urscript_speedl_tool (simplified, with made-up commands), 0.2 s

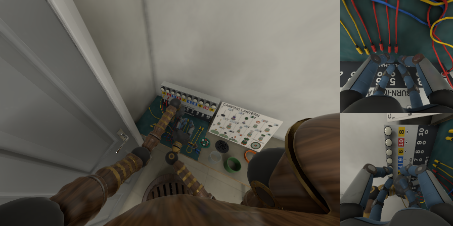R 135 730 432, 44 0 90, -63 71 31, 35, tips 0 -27 179, 28 0 179, 0 27 179, -27 0 179. L 83 882 621, 15 93 34, -92 26 -30, 19, tips 0 19 179, 20 0 179, 0 -19 179, -19 0 179. Base. Head -10 54. Camera 945, 0 81 58, 100 0 0

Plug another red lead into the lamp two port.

right: speedl(in_tool([0.000, 0.000, 0.000, 0.00, 0.00, 0.00]), a=5)
right: rq_move(210)
right: set_thumb([0.000, 0.000, 0.000])
right: set_index([0.000, 0.000, 0.000])
right: set_middle([0.000, 0.000, 0.000])
right: set_ring([0.000, 0.000, 0.000])
left: speedl(in_tool([0.017, 0.015, 0.094, 0.00, 0.00, 0.00]), a=5)
left: rq_move(231)
left: set_thumb([0.000, 0.000, 0.000])
left: set_index([0.000, 0.000, 0.000])
left: set_middle([0.000, 0.000, 0.000])
left: set_ring([0.000, 0.000, 0.000])
set_base([0.000, 0.000, 0.00])
set_head([0.00, 0.00])
